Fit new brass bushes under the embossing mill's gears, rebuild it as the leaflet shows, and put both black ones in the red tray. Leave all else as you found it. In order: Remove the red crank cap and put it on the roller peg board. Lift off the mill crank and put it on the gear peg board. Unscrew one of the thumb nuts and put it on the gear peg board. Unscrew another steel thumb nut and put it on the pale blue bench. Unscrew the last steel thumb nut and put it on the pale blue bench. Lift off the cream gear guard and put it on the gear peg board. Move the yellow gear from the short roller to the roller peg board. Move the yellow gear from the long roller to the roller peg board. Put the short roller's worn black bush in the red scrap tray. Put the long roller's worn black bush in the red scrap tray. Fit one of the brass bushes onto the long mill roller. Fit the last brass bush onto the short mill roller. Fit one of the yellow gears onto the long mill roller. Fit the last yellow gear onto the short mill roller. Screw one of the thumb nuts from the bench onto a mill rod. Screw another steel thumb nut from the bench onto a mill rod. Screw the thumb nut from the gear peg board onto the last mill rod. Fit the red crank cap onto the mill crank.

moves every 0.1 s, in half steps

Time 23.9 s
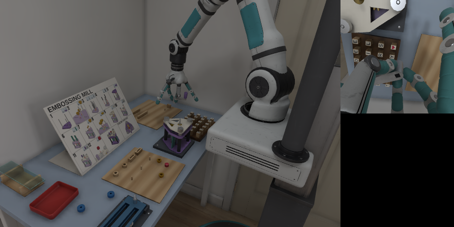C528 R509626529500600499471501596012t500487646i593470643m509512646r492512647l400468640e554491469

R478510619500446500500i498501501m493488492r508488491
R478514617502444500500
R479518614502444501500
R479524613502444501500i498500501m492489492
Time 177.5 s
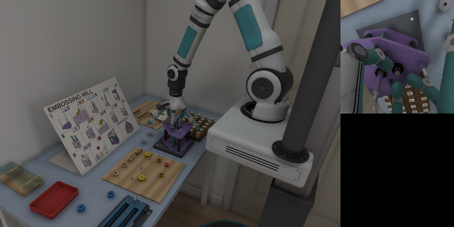C528 R509646497500600500516500599030t500477632i611464631m514518632r486519632l388463630e545494467

R504512499
hold
hold
Rt500501500i502499498m499499500r501499500
Rt500505500m497496500r503496500
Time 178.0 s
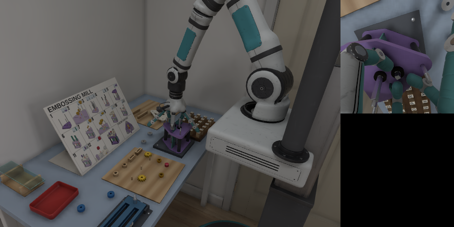C528 R509648497500600500516500599029t500477632i611464631m513518632r487518632l388463630e544494468

hold
Rt500504500m497496500r503496500
Rt500504500i502499498m497496500r503496500
Rt500504500m497496500r503496500
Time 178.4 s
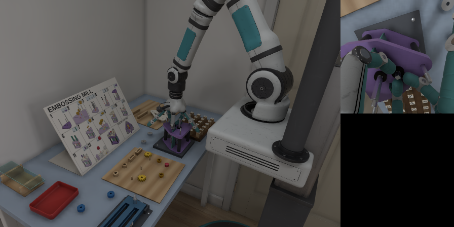C528 R509648497500600500516500599017t500483632i611464631m510513633r490513633l388463630e544494468

Rt500505500m497496500r503496500
Rt500505500m499500500r503496500
R502500500t500502498m498498498r501498498l501500500
Rt500503496i497501502m497497496r502497496l505501504
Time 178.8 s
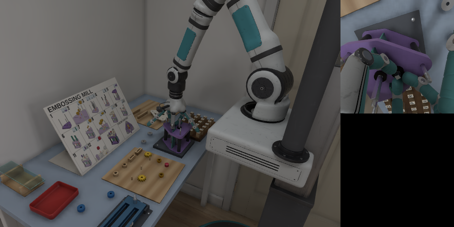C528 R509648497500600500516500599015t500485634i612464630m509513634r491512634l389464630e544494468

R502502500i494502505m497496496l506502505
Rt500503497i494502505m498497497l506502505
Ri497501502m498497498r502498498l506502505
Rl506502505
